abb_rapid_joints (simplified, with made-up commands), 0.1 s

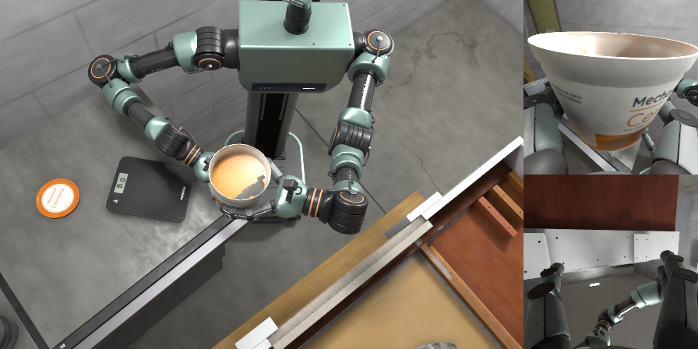R joints -7 71 137 -82 28 62, 455 -154 1126, 52 81 -28, -84 54 0, 126, tips 0 -77 144, 12 77 146, -12 76 146. L joints 85 -20 45 -98 96 -140, 549 -174 1412, -32 -94 -14, -95 33 0, 102, tips 0 60 146, 12 -60 147, -12 -59 147. Torso joints 713. Camera 880 -197 2235, -39 8 -92, 4 100 7
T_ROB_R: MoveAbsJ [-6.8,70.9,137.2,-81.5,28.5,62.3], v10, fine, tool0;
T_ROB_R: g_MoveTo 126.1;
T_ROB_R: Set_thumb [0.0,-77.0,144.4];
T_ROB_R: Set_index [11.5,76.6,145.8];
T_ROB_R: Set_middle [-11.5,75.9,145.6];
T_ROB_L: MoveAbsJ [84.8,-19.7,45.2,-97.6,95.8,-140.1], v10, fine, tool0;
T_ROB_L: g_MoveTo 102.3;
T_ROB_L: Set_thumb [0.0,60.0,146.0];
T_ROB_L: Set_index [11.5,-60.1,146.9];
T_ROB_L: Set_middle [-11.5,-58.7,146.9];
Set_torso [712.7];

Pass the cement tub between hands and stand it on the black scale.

T_ROB_R: MoveAbsJ [6.6,65.5,132.0,-80.8,44.5,66.9], v600, fine, tool0;
T_ROB_R: g_MoveTo 126.0;
T_ROB_R: Set_thumb [0.0,-77.0,144.9];
T_ROB_R: Set_index [11.5,76.5,145.9];
T_ROB_L: MoveAbsJ [81.3,-19.1,45.7,-99.3,95.4,-142.9], v200, fine, tool0;
T_ROB_L: g_MoveTo 87.4;
T_ROB_L: Set_thumb [0.0,31.0,146.1];
T_ROB_L: Set_index [11.5,-35.2,147.9];
T_ROB_L: Set_middle [-11.5,-34.7,147.6];
